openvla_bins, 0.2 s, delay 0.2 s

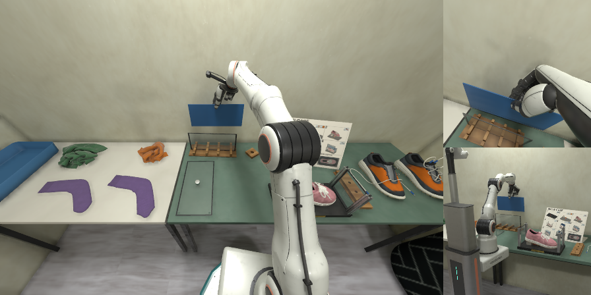R -29 -248 861, -34 60 72, 7 -75 66, 0, tips 21 58 176, 35 75 178, 7 77 177, -14 61 79, -31 60 72. Base. Camera 763, 0 -73 -68

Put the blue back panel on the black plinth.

155 126 102 128 128 128 1 128 128 128 128 128 128 128 128 128 128 128 128 128 128 128 128 128 128
